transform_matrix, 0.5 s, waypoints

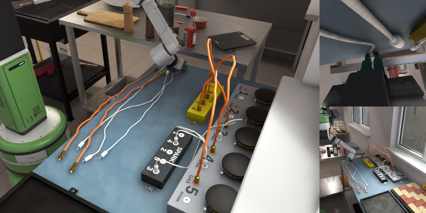R 674 411 18, 16 77 -61, -98 20 0, 11. Base. Camera 1152 -726 721, -37 70 -61, 88 48 1
matrix: -0.123 -0.980 0.158 0.674 -0.600 0.200 0.774 0.411 -0.790 0.000 -0.613 0.018; gripper: 0.011
base: 0.000 0.000 0.000

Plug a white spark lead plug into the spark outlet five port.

matrix: -0.038 -0.990 0.133 0.684 -0.718 0.119 0.685 0.385 -0.695 -0.069 -0.716 0.092; gripper: 0.000
